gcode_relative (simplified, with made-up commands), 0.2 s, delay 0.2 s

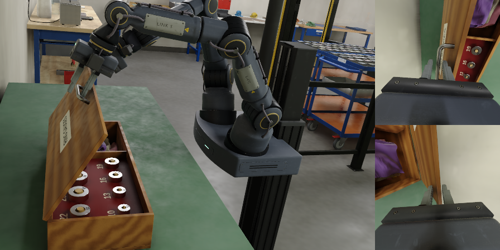R 631 50 286, 82 0 -58, 58 0 82, 23. L 668 294 295, 42 0 -91, -91 0 -42, 24. Base. Camera 713 1295 616, -32 -88 -37, -95 29 12

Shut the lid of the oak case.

T1 G91 G1 X0.0 Y0.0 Z0.0 A0.0 B0.0 C0.0 S22.8
T2 G91 G1 X0.0 Y0.2 Z-0.7
